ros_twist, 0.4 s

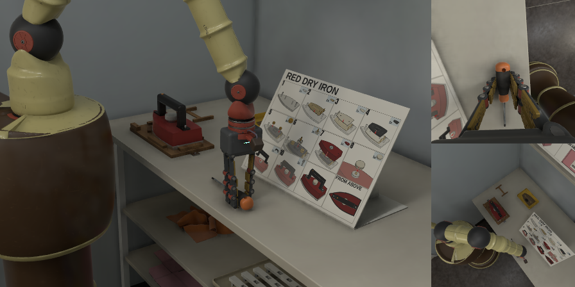R 305 -453 21, 0 -1 -100, -96 28 0, 32. Base. Camera -667 -1412 701, 63 68 -37, 74 -68 1

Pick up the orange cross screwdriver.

twist: {linear: {x: 0.010, y: 0.028, z: 0.063}, angular: {x: -0.07, y: 0.02, z: 0.02}}
gripper: {position: 0.000}
cmd_vel: {linear: {x: 0.000, y: 0.000}, angular: {z: 0.000}}
